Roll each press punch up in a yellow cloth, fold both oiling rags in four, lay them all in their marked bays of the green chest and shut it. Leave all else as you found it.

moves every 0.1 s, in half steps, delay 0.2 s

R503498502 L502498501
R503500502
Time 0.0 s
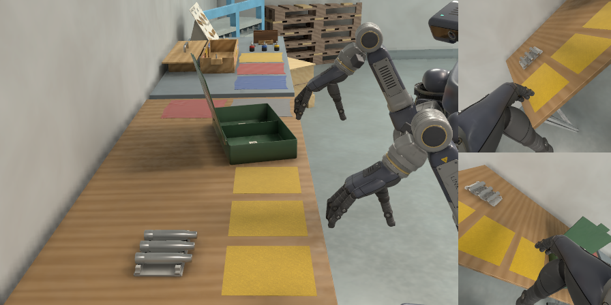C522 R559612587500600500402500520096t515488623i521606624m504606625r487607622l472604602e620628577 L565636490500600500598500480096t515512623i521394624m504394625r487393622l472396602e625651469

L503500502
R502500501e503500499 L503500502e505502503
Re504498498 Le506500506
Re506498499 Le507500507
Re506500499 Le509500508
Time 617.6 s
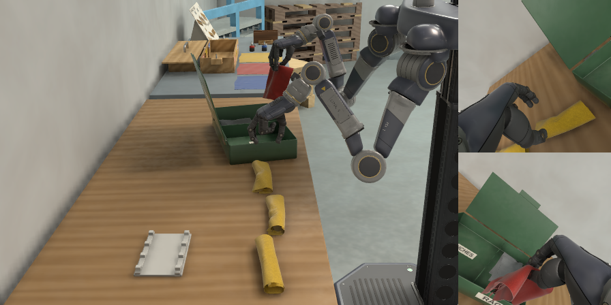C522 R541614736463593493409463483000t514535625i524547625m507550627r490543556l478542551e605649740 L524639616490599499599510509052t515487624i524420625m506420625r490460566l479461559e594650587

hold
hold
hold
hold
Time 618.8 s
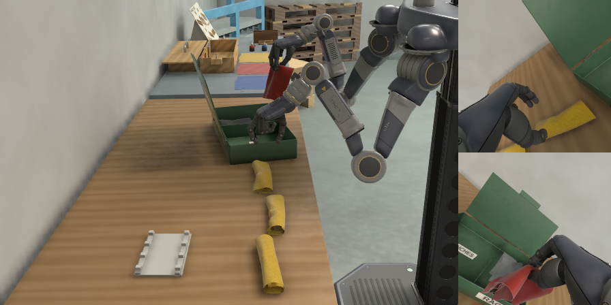C522 R541614736463593493409463483000t514535625i524547625m507550627r490543556l478542551e605649740 L524639616490599499599510509052t515487624i524420625m506420625r490460566l479461559e594650587

R517506507500502493500
R521508509501502491500e509496516
R525514509503502488500e518496524
R524520511503502485500e521496526
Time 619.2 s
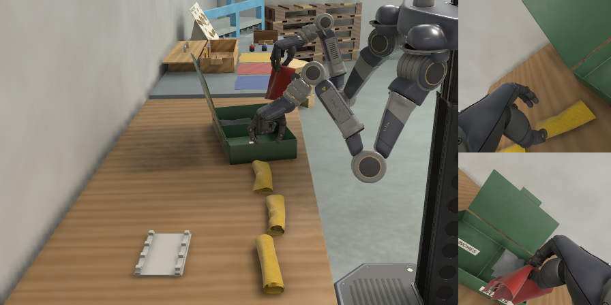C522 R544615737468595494407467484000t513535625i524547625m507550627r490543556l478542551e606648741 L524639616490599499599510509052t515487624i524420625m506420625r490460566l479461559e594650587

R516528508503500485500e524500521
R506534502503500485500e526502515
R494536498503500485500e519500511
R483532496503500485500e504498508
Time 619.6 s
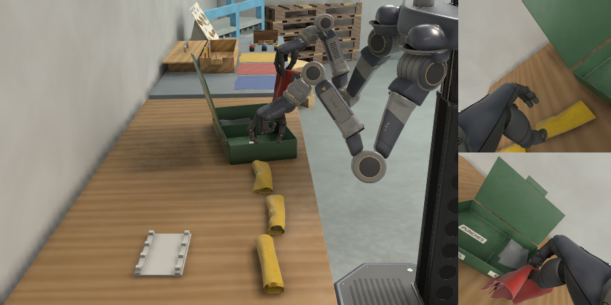C522 R548622739479598496404478484000t513535625i524547625m507550627r490543556l478542551e611648746 L525639616490599499599510509052t515487624i524420625m506420625r490460566l479461559e594650587

R473522494503500485500
R464512493503500485500
R462508492503500485500
R462508492504500483500
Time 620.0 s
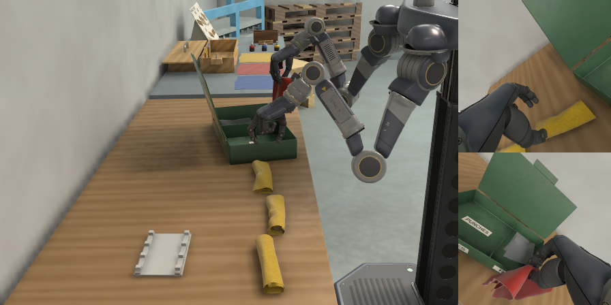C522 R542627739491600498402490483000t514535625i524547625m507550627r490543556l478542551e609646748 L524639616490599499599510509052t515487624i524420625m506420625r490460566l479461559e594650587

R462508492504500483500
R462508492503500485500
R464512493502500487500
R464514493502500487500
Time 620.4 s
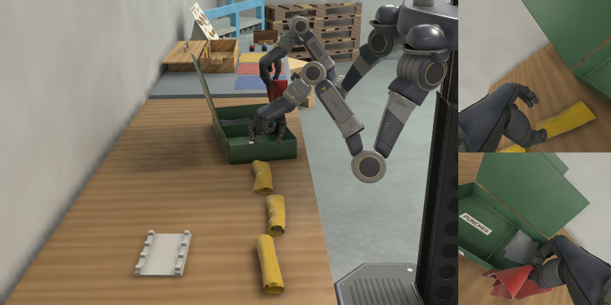C522 R534630737503600500401503483000t514535625i524547625m507550627r490543556l478542551e601640750 L524639616490599499599510509052t515487624i524420625m506420625r490460566l479461559e594650587

R464516493503500488500
R464518493503500488500
R467518492503500488500
R468518493503500488500
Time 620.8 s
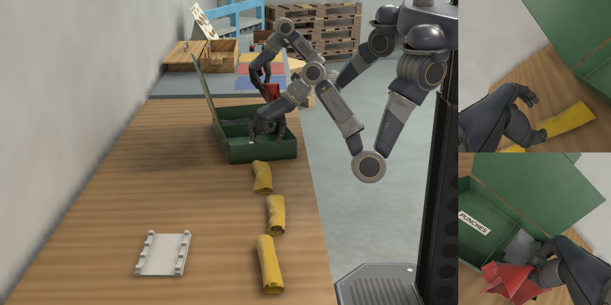C522 R526634736514599502402514483000t513535625i524547625m507550627r490543556l478542551e594636749 L524639616490599499599510509052t515487624i524420625m506420625r490460566l479461559e594650587

R468518493503500488500
R470516494502500489500
R474516495501500491500
R482512495502500494500
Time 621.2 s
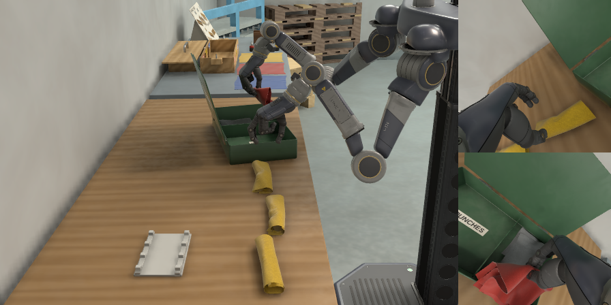C522 R519638735524597504404524484000t513535625i524547625m507550627r490543556l478542551e589631748 L524639616490599499599510509052t515487624i524420625m506420625r490460566l479461559e594650587

R491506496
R498500499501500498500
R503498499500500500500
hold
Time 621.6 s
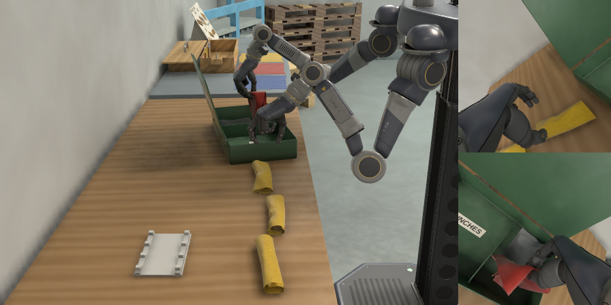C522 R516640734527596505405528484000t513535625i524547625m507550627r490543556l478542551e587630747 L524639616490599499599510509052t515487624i524420625m506420625r490460566l479461559e594650587

hold
hold
hold
hold
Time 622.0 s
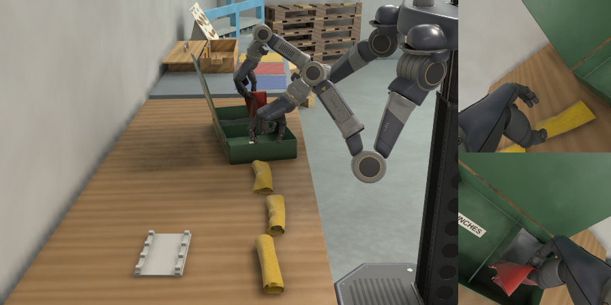C522 R516640734527596505405527484000t513535625i524547625m507550627r490543556l478542551e587630747 L524639616490599499599510509052t515487624i524420625m506420625r490460566l479461559e594650587

hold
hold
hold
hold
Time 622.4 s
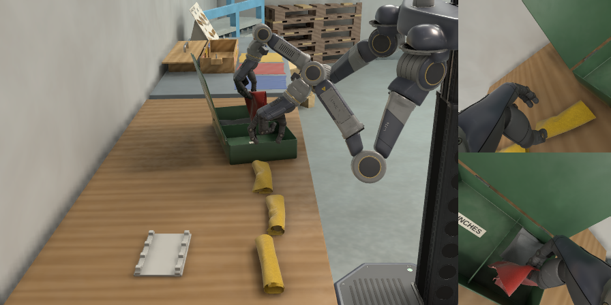C522 R516640734527596505405527484000t513535625i524547625m507550627r490543556l478542551e587630747 L524639616490599499599510509052t515487624i524420625m506420625r490460566l479461559e594650587

hold
hold
hold
hold
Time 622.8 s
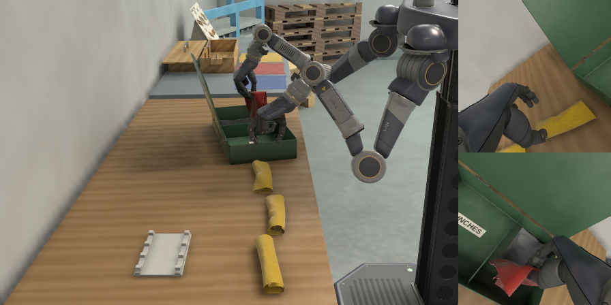C522 R516640734527596505405527484000t513535625i524547625m507550627r490543556l478542551e587630747 L524639616490599499599510509052t515487624i524420625m506420625r490460566l479461559e594650587

hold
hold
hold
hold
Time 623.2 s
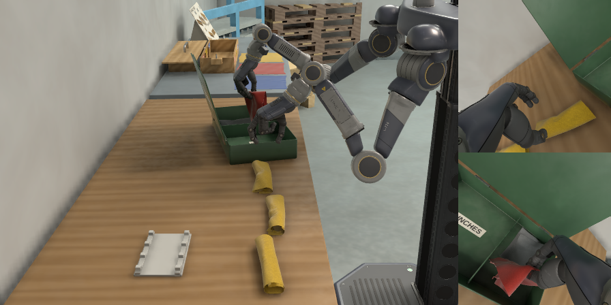C522 R516640734527596505405527484000t513535625i524547625m507550627r490543556l478542551e587630747 L524639616490599499599510509052t515487624i524420625m506420625r490460566l479461559e594650587

hold
hold
hold
hold
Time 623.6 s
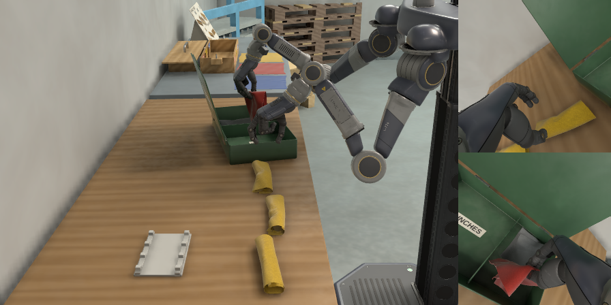C522 R516640734527596505405527484000t513535625i524547625m507550627r490543556l478542551e587630747 L524639616490599499599510509052t515487624i524420625m506420625r490460566l479461559e594650587

hold
hold
R504498501501502498500
R509496501
R513496502499502497500
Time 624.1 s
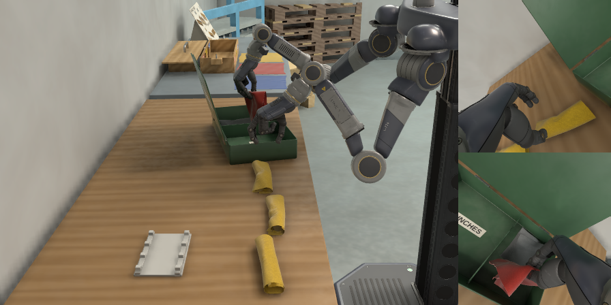C522 R516640734527596505405528484000t513535625i524547625m507550627r490543556l478542551e587630747 L524639616490599499599510509052t515487624i524420625m506420625r490460566l479461559e594650587

R518496505499504494500
R522494507500506493500
R522494507503506492500
R514504504503504492500
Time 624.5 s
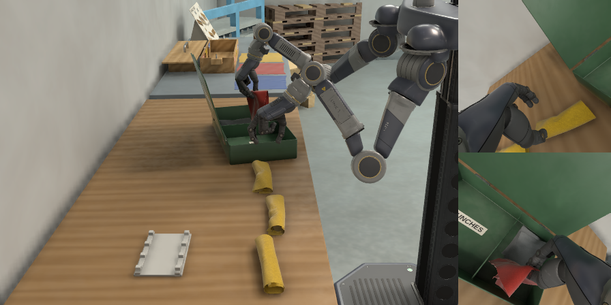C522 R519639735530595504406531486000t513535625i524547625m507550627r490543556l478542551e587630748 L524639616490599499599510509052t515487624i524420625m506420625r490460566l479461559e594650587

R502514501501504491500
R491518499501504491500
R483514496502502494500
R480512494501500496500
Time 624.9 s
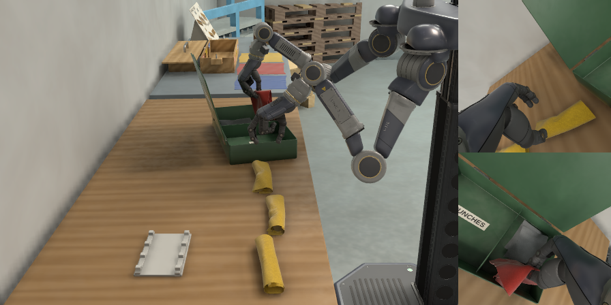C522 R521641736536593504407537490000t513535625i524547625m507550627r490543556l478542551e586629748 L525639616490599499599510509052t515487624i524420625m506420625r490460566l479461559e594650587

R479510496499500497500
R477508494499500497500
R477508494502500497500
R477510494502500497500
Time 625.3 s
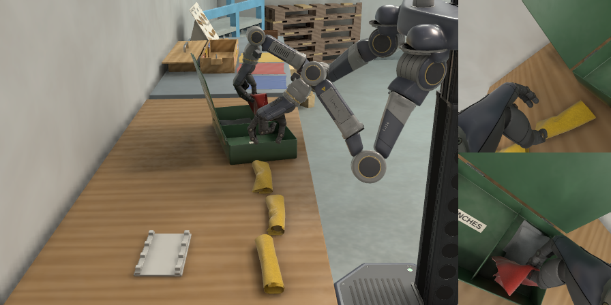C522 R516644735540592504409540491000t513535625i524547625m507550627r490543556l478542551e583627746 L524639616490599499599510509052t515487624i524420625m506420625r490460566l479461559e594650587

R479510496
R479512496500498500500
R479512496
R482512495500498500500
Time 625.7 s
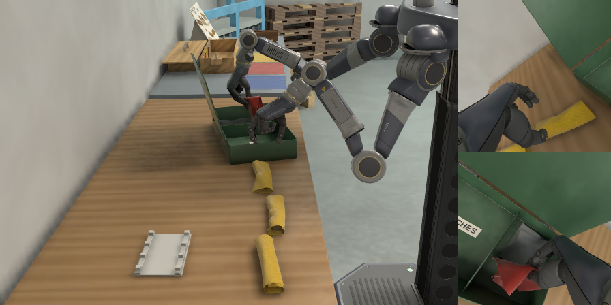C522 R511646734542591505410542491000t513535625i524547625m507550627r490543556l478542551e580624744 L524639616490599499599510509052t515487624i524420625m506420625r490460566l479461559e594650587

R482512495500498500500
R483512496500498500500
R485510497
R488508497501498503500
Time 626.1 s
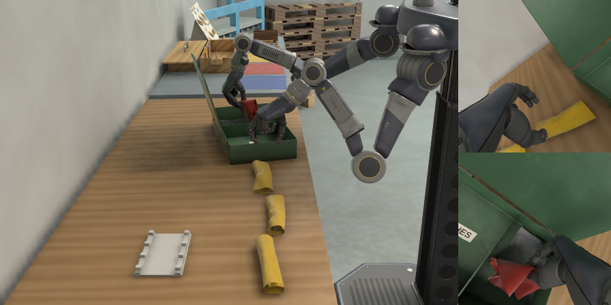C522 R506650733542590505410543489000t513535625i524547625m507550627r490543556l478542551e578622742 L524639616490599499599510509052t515487624i524420625m506420625r490460566l479461559e594650587

R491506496
hold
R500500500500500500500
hold
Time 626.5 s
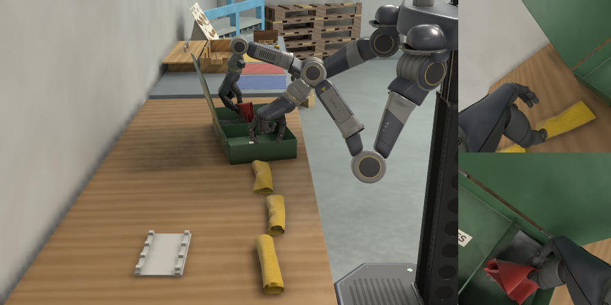C522 R503651733542591506410542488000t513535625i524547625m507550627r490543556l478542551e577621741 L524639616490599499599510509052t515487624i524420625m506420625r490460566l479461559e594650587

hold
hold
R498500499501498503500
R495504497498498506500
R492508497499498509500
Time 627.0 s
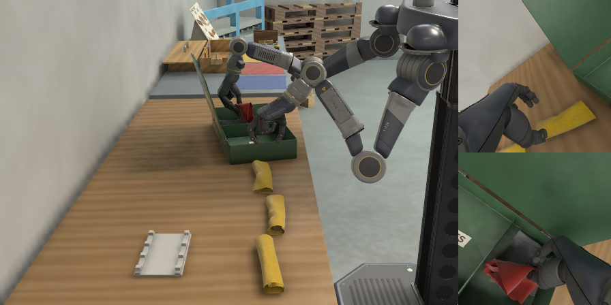C522 R503651733541591506410542488000t513535625i524547625m507550627r490543556l478542551e577621741 L524639616490599499599510509052t515487624i524420625m506420625r490460566l479461559e594650587

R491510499498498511500e510510507
R489512498498496513500
R491514496497496515500
R492512497498498518500
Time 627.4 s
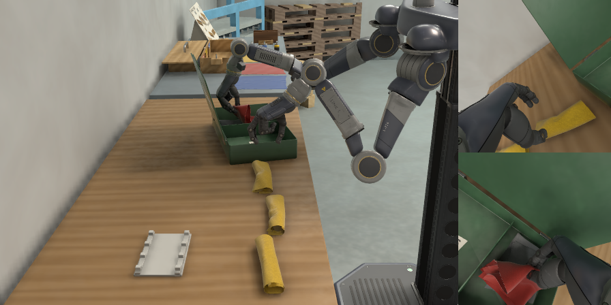C522 R500654733535594505407535486000t513535625i524547625m507550627r490543556l478542551e579624742 L524639616490599499599510509052t515487624i524420625m506420625r490460566l479461559e593651586

R494510498497500519500
R496508499497500519500
R498508499496500517500
R498508499498500513500
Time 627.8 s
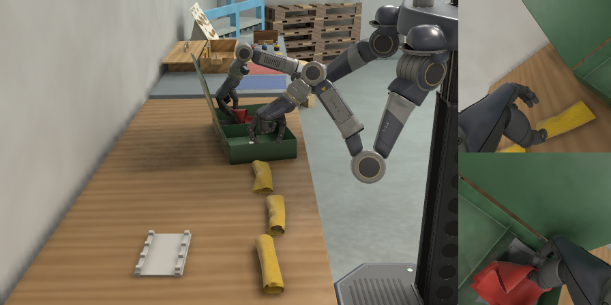C522 R498657732522597504404522484000t513535625i524547625m507550627r490543556l478542551e583630742 L524639616490599499599510509052t515487624i524420625m506420625r490460566l479461559e593651586

R498506499499500512500
R500502500499500509500
R502502501498500506500
hold
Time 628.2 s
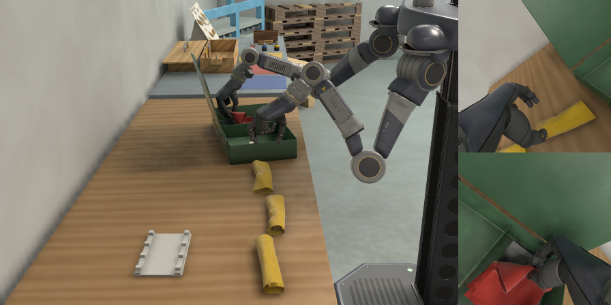C522 R496658732512599502402512484000t513535625i524547625m507550627r490543556l478542551e587634742 L524639616490599499599510509052t515487624i524420625m506420625r490460566l479461559e593651586

hold
hold
hold
R501500498500506507500
R499500497498514513500
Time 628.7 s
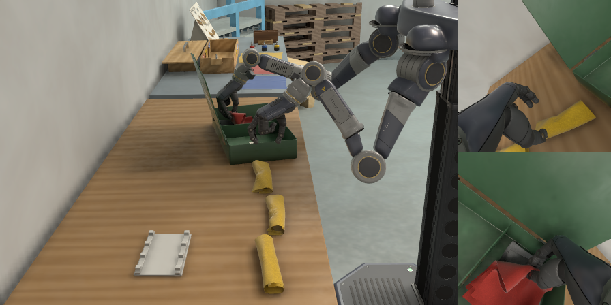C522 R496659732510599502402510483000t513535625i524547625m507550627r490543556l478542551e587635742 L524639616490599499599510509052t515487624i524420625m506420625r490460566l479461559e593651586

R499500497499518516500
R499500497499518516500
R499500497499516516500
R498500499500514514500
